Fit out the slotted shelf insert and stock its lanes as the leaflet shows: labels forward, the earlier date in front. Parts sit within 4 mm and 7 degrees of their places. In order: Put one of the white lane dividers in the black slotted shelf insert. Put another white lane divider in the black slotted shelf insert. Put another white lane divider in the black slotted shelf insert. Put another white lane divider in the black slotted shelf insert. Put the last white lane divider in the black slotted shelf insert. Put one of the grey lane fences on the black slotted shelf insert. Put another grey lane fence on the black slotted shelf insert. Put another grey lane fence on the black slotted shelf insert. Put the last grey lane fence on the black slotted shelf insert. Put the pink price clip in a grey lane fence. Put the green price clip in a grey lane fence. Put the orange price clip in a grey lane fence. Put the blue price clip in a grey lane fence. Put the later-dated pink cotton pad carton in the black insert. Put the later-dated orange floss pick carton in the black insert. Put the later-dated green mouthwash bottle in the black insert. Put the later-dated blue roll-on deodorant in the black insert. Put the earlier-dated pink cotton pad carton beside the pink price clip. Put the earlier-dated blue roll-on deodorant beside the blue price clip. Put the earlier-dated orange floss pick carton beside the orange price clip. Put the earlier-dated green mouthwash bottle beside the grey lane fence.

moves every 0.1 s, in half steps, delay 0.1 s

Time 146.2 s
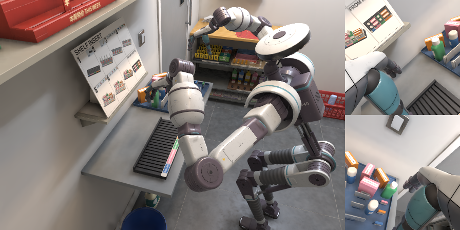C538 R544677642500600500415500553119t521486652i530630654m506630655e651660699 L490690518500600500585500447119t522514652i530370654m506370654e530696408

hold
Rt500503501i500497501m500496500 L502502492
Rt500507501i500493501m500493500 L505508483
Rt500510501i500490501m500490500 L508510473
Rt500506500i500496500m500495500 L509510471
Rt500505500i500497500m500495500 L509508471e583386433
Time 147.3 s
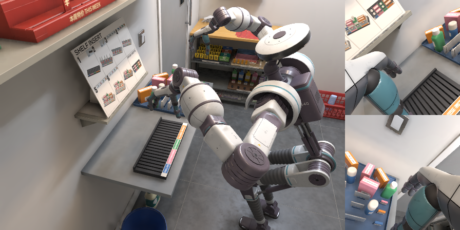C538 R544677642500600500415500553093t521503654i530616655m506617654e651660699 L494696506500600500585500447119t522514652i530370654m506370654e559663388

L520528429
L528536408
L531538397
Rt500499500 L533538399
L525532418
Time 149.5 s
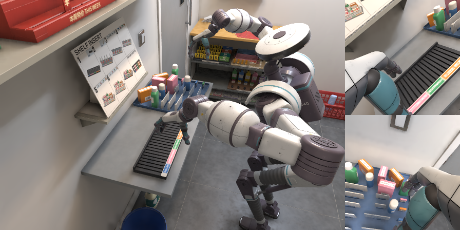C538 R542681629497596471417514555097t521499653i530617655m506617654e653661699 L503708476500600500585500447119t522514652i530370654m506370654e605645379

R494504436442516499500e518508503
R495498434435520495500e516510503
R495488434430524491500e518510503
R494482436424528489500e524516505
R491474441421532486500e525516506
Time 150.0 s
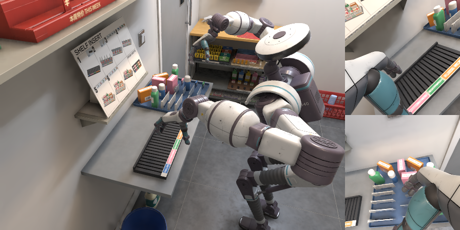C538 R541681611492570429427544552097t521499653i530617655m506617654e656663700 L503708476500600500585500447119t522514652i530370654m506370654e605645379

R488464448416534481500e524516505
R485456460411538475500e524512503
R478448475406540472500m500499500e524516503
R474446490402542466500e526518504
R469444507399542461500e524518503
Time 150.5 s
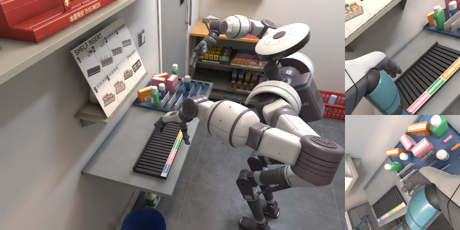C538 R537669598472510404452585523097t521499653i530617655m506617654e662666701 L503708476500600500585500447119t522514652i530370654m506370654e605645379

R464444523398544459500e523512501
R458446535396544456500e518512501
R454452547393542453500e515510500
R454458557393540453500e510510501
R452466563393538453500e504508501
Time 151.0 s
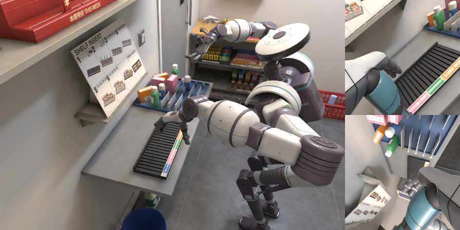C538 R526652604434455440483587454097t521499653i530617655m506616654e666669702 L503708476500600500585500447119t522514652i530370654m506370654e605645379

R452474561392536455500e496504501 Le500496500
R455484559394534455500
R458502556399532455500
R462512551403532456500
R468526545405532455500
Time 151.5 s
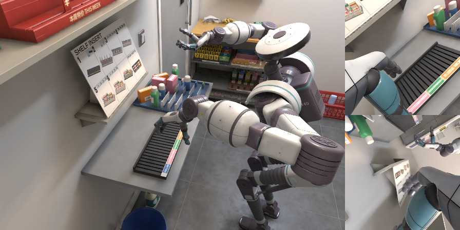C538 R512647622406466506486524404097t521499653i530617655m506616654e665669702 L503708476500600500585500447119t522514652i530370654m506370654e605645379

R475540541407534455500
R485552537411536454500
R492560533415536456500e476488495
R501560530419538457500
R512558529425542458500
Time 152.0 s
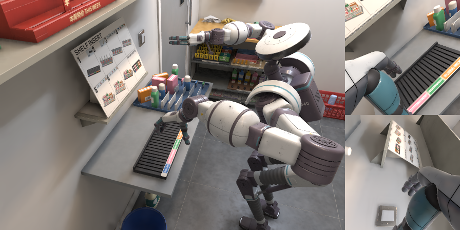C538 R507660634411524539455462419097t521499653i530617655m506616654e659668701 L503708476500600500585500447119t522514652i530370654m506370654e605645379

R521550527431544460500
R528544525436544462500e487478496
R535534523441544466500
R540522520447544467500
R545518518453542469500
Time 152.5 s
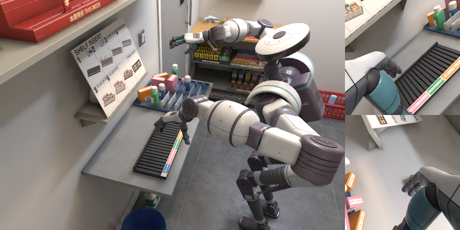C538 R513674640442573536419450471097t521499653i530617655m506616654e655664700 L503708476500600500585500447119t522514652i530370654m506370654e605645379

R546512514458542473500
R549506511462540474500
R550500507466538475500
R549498504472534477500
R548498502475532478500
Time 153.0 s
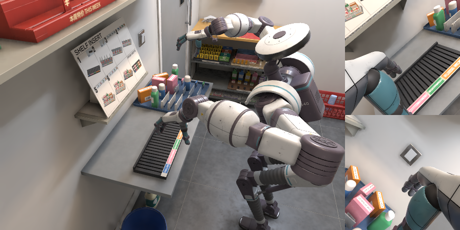C538 R526678643472594519407469517097t521499653i530617655m506616654e655660699 L503708476500600500585500447119t522514652i530370654m506370654e605645379

R544496499479528479500
R542494498483526480500
R539494497486522483500
R534494498488518486500
R528494498489516488500
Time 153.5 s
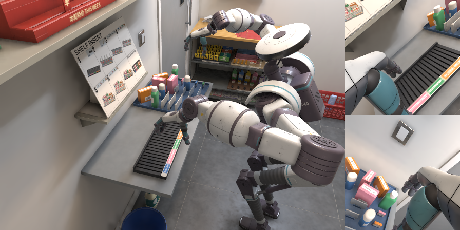C538 R538678643491599506410489543097t521499653i530617655m506616654e654656698 L503708476500600500585500447119t522514652i530370654m506370654e605645379

R523496499493512489500e492498498
R518496497495508490500
R511498499498506493500
R506498500499504498500
hold
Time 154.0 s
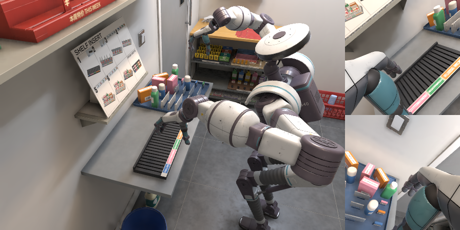C538 R544677642499600500415499552097t521499653i530617655m506616654e654655698 L503708476500600500585500447119t522514652i530370654m506370654e605645379

hold
hold
hold
L500498500e501488502
R500502500e500496500 L500490500e505468506
R500502500e502492501 L501482498e506454508
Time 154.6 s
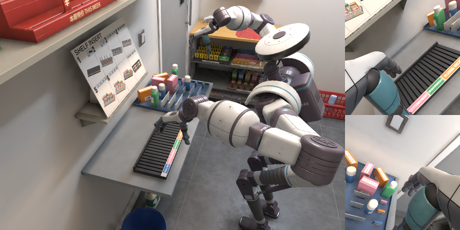C538 R544677642500600500415500553097t521499653i530617655m506616654e654655698 L503708476500600500585500447119t522514652i530370654m506370654e605645380

Re504486499 L500474500e506448508
Re508482500 L500470500e506448508
R500502500e508482500 L500466500e505446506
Re508480500 L501460498e503446503
Re508474500 L500458500e501444502
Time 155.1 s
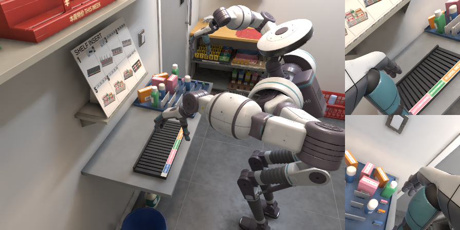C538 R544677642500600500415500553097t521499653i530617655m506616654e655652698 L503701476500600500585500447119t522514652i530370654m506370654e606632382

Re508474500 L500456500e501446502
Re508476500 L500456500e501448502
Re508476500 L500456500e502450501
Re508474500 L500460500e500452500
Re508474500 L500462500e498454499
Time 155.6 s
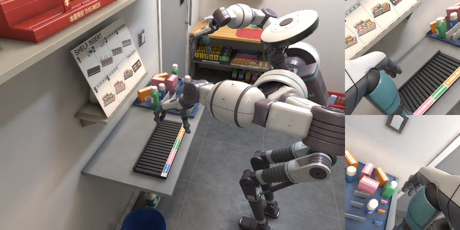C538 R544677642500600500415500553097t521499653i530617655m506616654e657645698 L503690475500600500585500447119t522514652i530370654m506370654e607619382

R500500500e506476500 L500468500e498458499
R500498500e506480500 L500472500e498464501
Re504486499 L499480502e499472502
L499486502e499478504
R500498500 Le501486504
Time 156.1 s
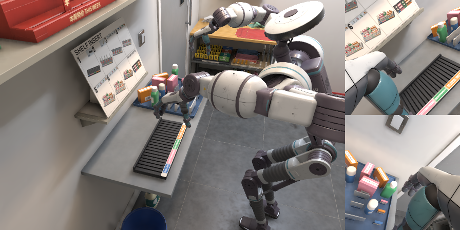C538 R544677642500600500415500553097t521499653i530617655m506616654e658640698 L503682475500600500585500447119t522514652i530370654m506370654e606609382

hold
hold
hold
hold
hold
B499502501
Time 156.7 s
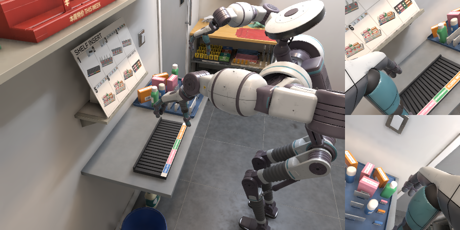C538 R544677642500600500415500553097t521499653i530617655m506616654e659639698 L503682476500600500585500447119t522514652i530370654m506370654e606607383

B497506503
B494511506
B491517509
B488522512
B486526514
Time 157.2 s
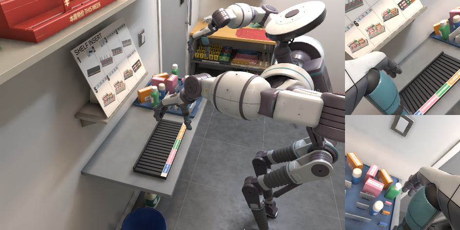C538 R541677635500600500414500551097t521499653i530617655m506616654e656639694 L504681468500600500586500449119t522514652i530370654m506370654e608607378

B484530516
B482533518
B480536520
B479538521
B478539521
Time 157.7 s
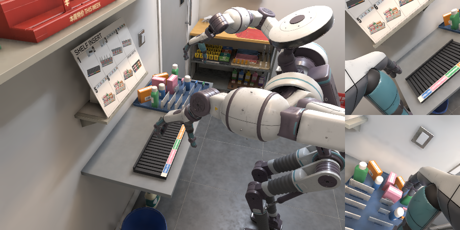C538 R534677609500600500411500546097t521499653i530617655m506616654e645639676 L507682440500600500589500454119t522514652i530370654m506370654e616607358

B478540521
B478540522
B479539521
B480537520
B481535519
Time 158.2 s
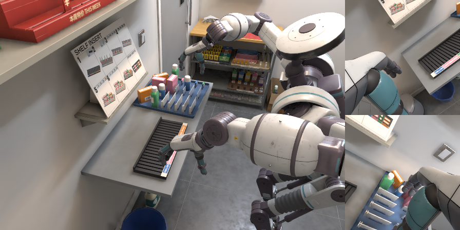C538 R528677576500600500408500539097t521499653i530617655m506616654e633639651 L513682405500600501592500461119t522514652i530370654m506370654e628607332

B482532518
B484528516
B487524513
B489520511
B492515508
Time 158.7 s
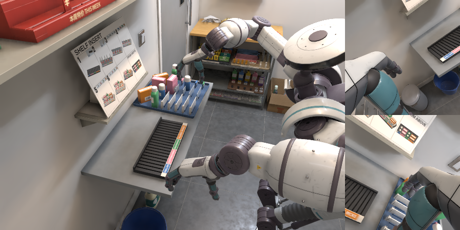C538 R525677552500600500406499534097t521499653i530617655m506616654e625639632 L520682380500600501594500466119t522514652i530370654m506370654e639607313

B495510505
hold
hold
hold
hold
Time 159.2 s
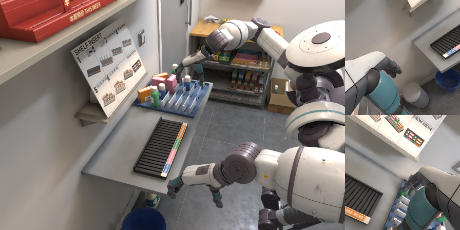C538 R524677546500600500406499533097t521499653i530617655m506616654e623639626 L521682375500600501594500467119t522514652i530370654m506370654e642607307

hold
hold
hold
hold
hold
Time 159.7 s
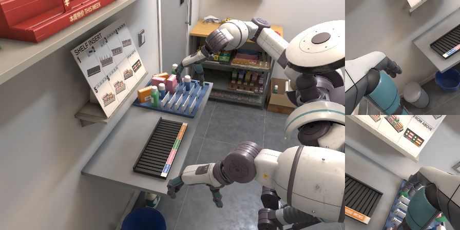C538 R524677546500600500406499533097t521499653i530617655m506616654e623639626 L521682375500600500594500467119t522514652i530370654m506370654e642607307

R502510507t500502500i500497500m500498500
R504520514501500502500t500507501i500495501
R507526519501500504500t500501500i500499500m500499500
R507526519501500504500t500502500i500497500m500496500
R507526519t500501499i500497499m500495500
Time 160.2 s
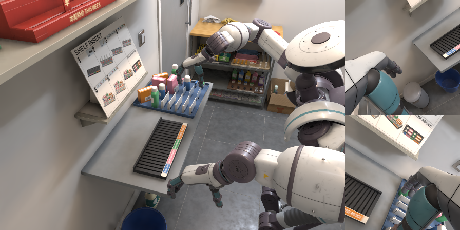C538 R524681549498600501406498533091t521503654i530614655m506615654e626642627 L521682375500600501594500467119t522514652i530370654m506370654e642607307

R506528516501500502500t500503500i500496500m500495500
R506526516501500504500t500504500i500495500m500495500
R506526516501500504500t500504500i500494500m500495500
R507526519t500504500i500495500m500495500
R507526519501500502500t500505500i500495500m500495500
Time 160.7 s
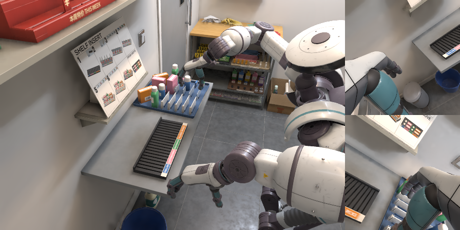C538 R526687554495600501406495533078t522507653i530606654m506606654e632646630 L521682375500600501594500467119t522514652i530370654m506370654e642607307

R507524519501502504500i500495500m500495500e524508505
R505526518501502504500t500505500i500495500m500495500
R505526518501500504500i500496500m500495500
R507526519501500502500t500505500i500496500m500495500
R507526519501500502500i500496500m500496500
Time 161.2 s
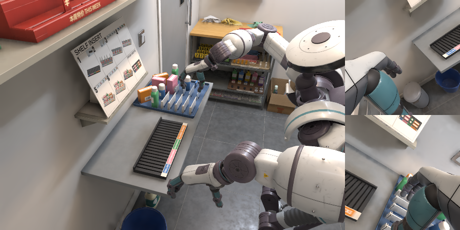C538 R527694558492600502406492533065t522514653i530599655m506599655e637649631 L521682375500600501594500467119t522514652i530370654m506370654e642607307

R506526516501500504500t500505500i500495500m500496500
R505526518501500504500t500504500i500496500m500496500
R507526519501500504500t500504500i500495500m500495500
R507526519501500502500t500504500i500496500m500496500
R507526519503500503500t500505500i500495500m500496500
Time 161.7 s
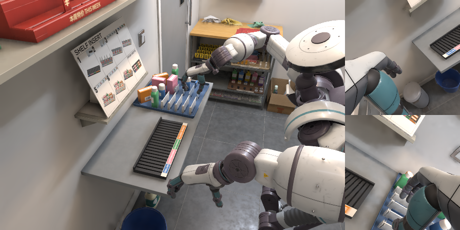C538 R528700563489599503406488533051t522520653i530592655m506592655e643653633 L521682375500600501594500467119t522514652i530370654m506370654e642607307

R505526518t500505500i500496500m500496500
R505526518501500504500t500505500i500496500m500495500
R507526519t500505500i500496500m500496500
R507526519501500504500t500505500i500496500m500496500
R507524519501500504500t500505500i500496500m500496500e523504501
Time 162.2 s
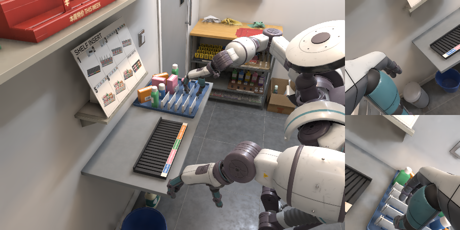C538 R530707568486599504407486533037t522527654i529585655m506585655e649657634 L521682375500600501594500467119t522514652i530370654m506370654e642607307

R507526519501500504500t500505500i500496500m500495500
R507526519t500505500i500496500
R507528517501500502500t499505500i500495500m500496500
R506530521503502505500t499505500i500496500m500496500
R506534521t500505500i500495500m500495500
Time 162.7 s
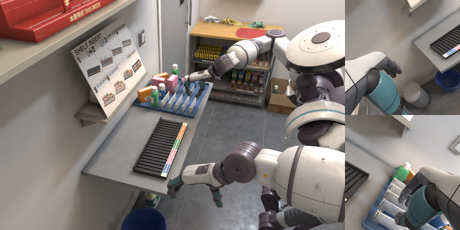C538 R531713572483598505407483533023t521535654i529578655m506579655e655659634 L521682375500600501594500467119t522514652i530370654m506370654e642607307

R506540516501500504500t500506500
R505540512t501508498i500495499m500498499
R503528505t501517495i500489497m500494498
Rt500502500i500499500m500499500
Rt499495502i500504501m500501501
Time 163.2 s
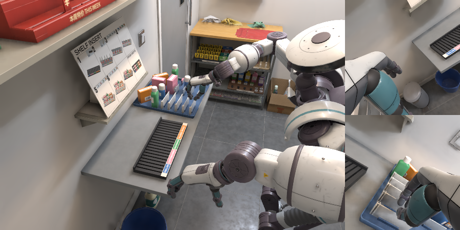C538 R532721576481598506408480533000t522549651i529568653m506572653e659662634 L521681375500600500594500467119t522514652i530370654m506370654e642607307

R500500500
hold
R500510500t500499500
R501526496
R501538496
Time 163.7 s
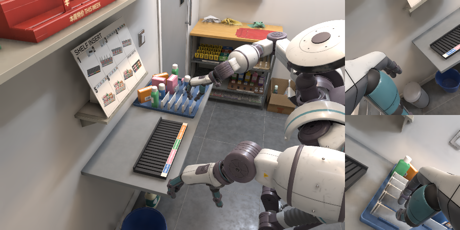C538 R532723576481598506408480533012t521542653i529574654m506574655e659663634 L521681375500600500594500467119t522514652i530370654m506370654e642607307

R501538498
R500532500t500504500i500497500m500497500e498502501
R500524500t500505500i500495500m500495500
R500514500t500505500m500495500
Rt500505500i500495500m500495500
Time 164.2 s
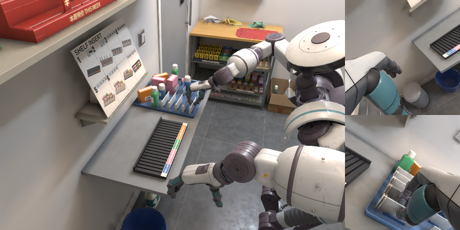C538 R532731575481598506408480533005t521546653i529571655m506570655e658664634 L521682375500600500594500467119t522514652i530370654m506370654e642607307

Rt500505500i500495500m500495500
Rt500501500i500498500m500499500
Rt501509497i500495498m500497498
Rt502518492i500490495m500495496
Rt503524490i500486494m500493496
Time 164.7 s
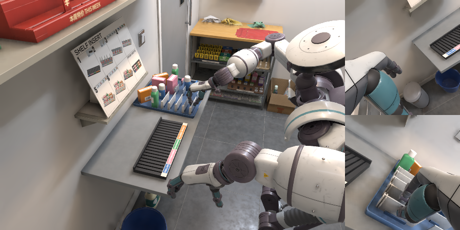C538 R532731575481598506408480533000t521548653i530567655m506568655e658665634 L521682375500600500594500467119t522514652i530370654m506370654e642607307

R500496500t503522491
R500476500m500492496
R499454496500498500500
R497442474500490500500
R497446447501482498500
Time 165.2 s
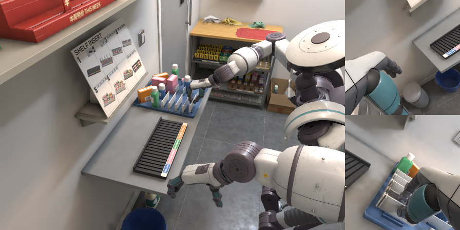C538 R532725574481598506407480532000t522549653i531567654m505567654e658664634 L521681375500600500594500467119t522514652i530370654m506370654e642607307

R492464416499472498500
R490484397499464498500e449488497
R487496385499460498500
R483496382501460498500
R477498382501460496500e414496488
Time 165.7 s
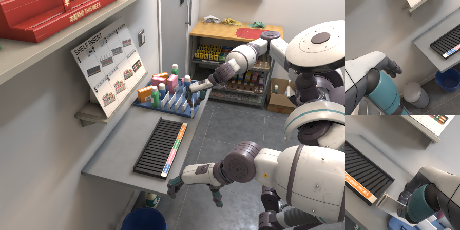C538 R530719551482598501402482506000t522549653i531567654m505567654e648661634 L521682375500600500594500467119t522514652i530370654m506370654e642607307

R470498386501460496500e405492482
R462498392499460498500e403486475
R455498394499460498500
R447496398501460498500
R443496399501460498500e392488455
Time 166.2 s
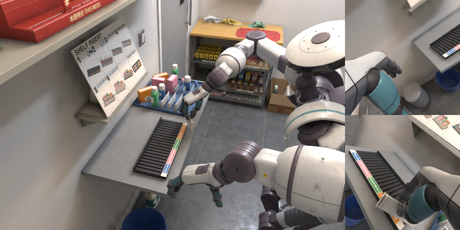C538 R522718523485599497405485472000t522549653i531567654m505567654e624659628 L521682375500600500594500467119t522514652i530370654m506370654e642607307

R437496404501460498500e396482452
R433496404501462498500e395480445
R432500406501462498500e400484443
R432498406501462498500e401484434
R434498407501462498500e406488432
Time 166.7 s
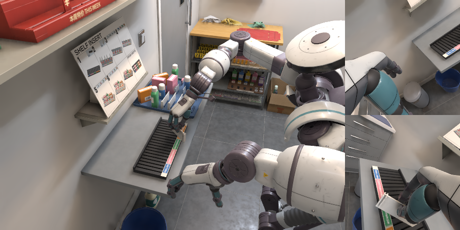C538 R507718498489599494420488441000t522549653i531567654m505567654e598655615 L521681375500600500594500467119t522514652i530370654m506370654e642607307

R432498406501462498500e407494426
R430496408501462498500e411498421
R430498408501462498500e413512415
R430498406501462498500e417522410
R432502406501462498500e420534405
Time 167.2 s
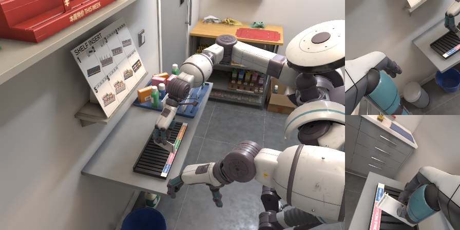C538 R490717474494600493443491418000t522549653i531567654m505567654e575653595 L521682375500600500594500467119t522514652i530370654m506370654e642607307

R430496408500462500500e424536398
R435502411500464500500t502522492i498486494m501492497e430540393
R449514432502472501500
R469526457502482501500
R486520483
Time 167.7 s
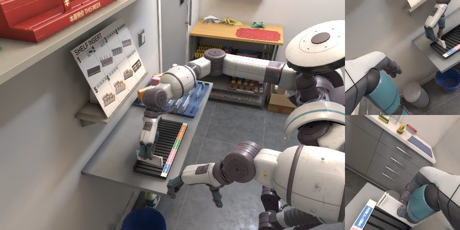C538 R476719454498600493469493405000t521549653i528567654m505567654e557662570 L521682375500600500594500467119t522514652i530370654m506370654e642607307

hold
hold
hold
hold
R500504500498498499500
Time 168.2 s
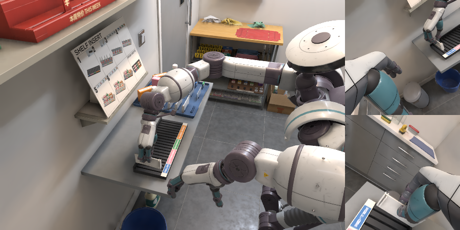C538 R475721452497600493471492405000t521549653i528567654m505567654e555665566 L521681375500600500594500467119t522514652i530370654m506370654e642607307

R502508501498494499500
R503510503498492499500
R504512501498494499500
R500512500
R500512500
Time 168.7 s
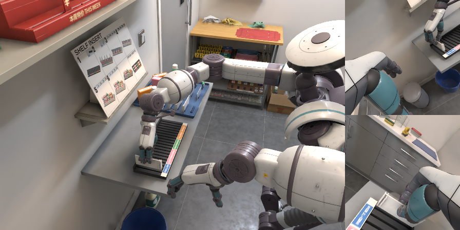C538 R475723453498600491475491404000t521549653i528567654m505567654e555668566 L521681375500600500594500467119t522514652i530370654m506370654e642607307

R500510500
R500512500
R500512500
R500514500
R500514500
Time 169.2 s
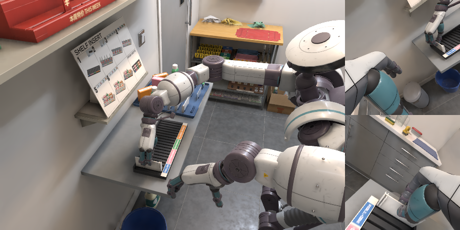C538 R475726453498600491475491404000t521549653i528567654m505567654e556670566 L521682375500600500594500467119t522514652i530370654m506370654e642607307

R500512500e500500500
R500512500
R500510500
R500514500
hold
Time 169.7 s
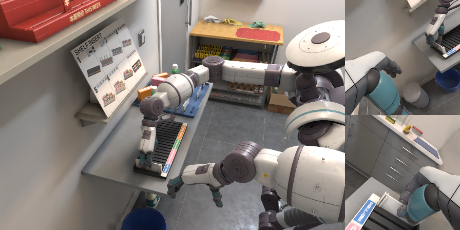C538 R475729453498600491475491404000t521549653i528567654m505567654e556671566 L521682375500600500594500467119t522514652i530370654m506370654e642607307

Rt501522491i501486494
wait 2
Rt501513495i500491497m501496498
R500498500t500502500i499499500m500499500
Rt500499500i499500500m500501500
Ri499501500
